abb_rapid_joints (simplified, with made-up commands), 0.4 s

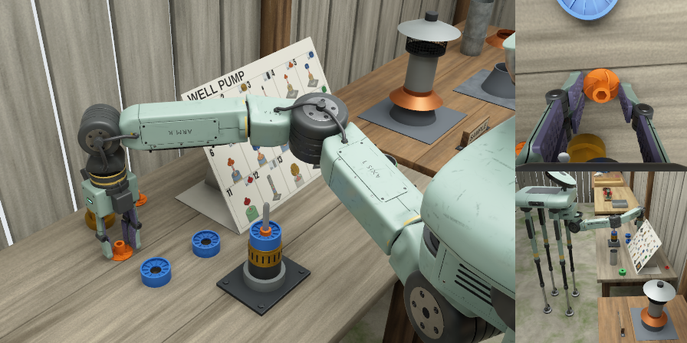R joints 17 104 -95 76 -76 89 54, 790 215 28, 0 0 -100, -8 100 0, 40. Torso joints 572. Base. Camera 4 546 740, 63 -54 -56, -64 -77 2
MoveAbsJ [17.4,103.7,-94.8,76.2,-75.6,89.0,53.6], v10, fine, tool0;
g_MoveTo 40.1;
Set_torso [572.2];
Set_base [0.0,0.0,0.0];

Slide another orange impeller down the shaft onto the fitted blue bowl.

MoveAbsJ [17.5,103.4,-95.0,76.4,-75.9,88.6,53.6], v20, fine, tool0;
g_MoveTo 9.1;
Set_base [-0.1,0.0,0.0];
